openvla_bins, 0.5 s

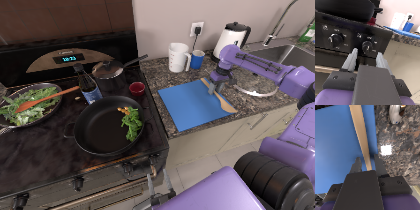R 313 -78 736, 0 66 75, 94 -26 23, 39. L -1 284 542, -28 -74 62, 96 -24 15, 56. Base. Head -26 50. Camera 1446, 0 -64 -77

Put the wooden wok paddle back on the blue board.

128 107 103 128 128 128 109 128 128 128 128 128 128 152 128 128 128 128 128
